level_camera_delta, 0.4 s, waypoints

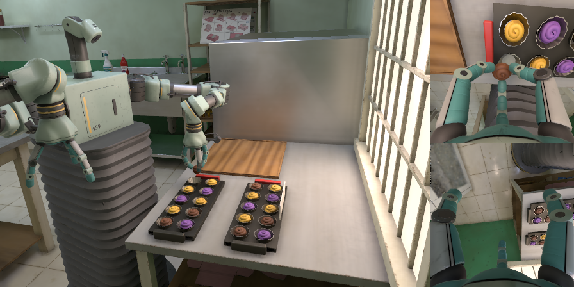R -399 345 756, 0 100 0, 81 0 59, 142, tips 0 -82 147, 71 41 147, -71 41 147. L -99 541 1186, 0 100 1, 29 1 -96, 31, tips 0 23 147, 20 -11 146, -22 -13 146. Base. Camera 623, -2 35 94, 100 5 0

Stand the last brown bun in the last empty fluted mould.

R500500500 L487510483500500500485t500497500i495502499m503502499 B500500500
